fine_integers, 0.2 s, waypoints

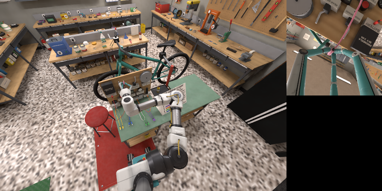R 633 -26 539, 95 1 -31, -1 100 0, 5, tips 0 -19 198, 3 1 200, -5 1 200. Base. Camera 12 -28 1167, 57 -17 -80, -30 -95 -1
63343,-2603,53881,-79,18829,66,534,0,-1938,19845,289,105,20012,-467,91,20041,0,0,0

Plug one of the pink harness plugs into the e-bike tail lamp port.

62338,-3177,53738,-101,19559,35,1783,0,-665,19498,-1732,-981,19010,1649,-989,19034,2,-2,0
